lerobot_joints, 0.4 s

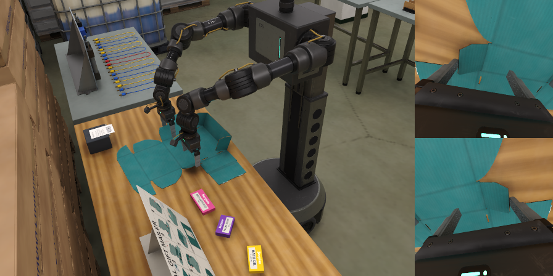R joints 90 5 -125 58 -57 19 -32, 629 -128 59, 0 5 -100, 2 -100 -5, 110. L joints 89 4 -123 60 -57 17 -28, 622 114 59, 0 -6 -100, 3 -100 6, 110. Torso joints 780. Base. Camera 1062 1253 1117, -33 -71 -62, -88 47 -7
{"right_j1.pos": 89.6, "right_j2.pos": 4.8, "right_j3.pos": -124.7, "right_j4.pos": 58.4, "right_j5.pos": -56.6, "right_j6.pos": 18.7, "right_j7.pos": -32.0, "right_grip.pos": 100, "left_j1.pos": 89.3, "left_j2.pos": 4.2, "left_j3.pos": -123.0, "left_j4.pos": 59.6, "left_j5.pos": -57.4, "left_j6.pos": 16.9, "left_j7.pos": -27.8, "left_grip.pos": 100, "t1.pos": 780.1, "forward.pos": 0.0, "left.pos": 0.0, "turn_left.pos": 0.0}

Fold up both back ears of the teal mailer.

{"right_j1.pos": 88.9, "right_j2.pos": 14.6, "right_j3.pos": -117.1, "right_j4.pos": 64.8, "right_j5.pos": -48.9, "right_j6.pos": 21.5, "right_j7.pos": -34.1, "right_grip.pos": 100, "left_j1.pos": 88.5, "left_j2.pos": 14.1, "left_j3.pos": -115.6, "left_j4.pos": 66.9, "left_j5.pos": -49.2, "left_j6.pos": 18.4, "left_j7.pos": -29.9, "left_grip.pos": 100, "t1.pos": 779.4, "forward.pos": 0.1, "left.pos": 0.0, "turn_left.pos": 0.0}
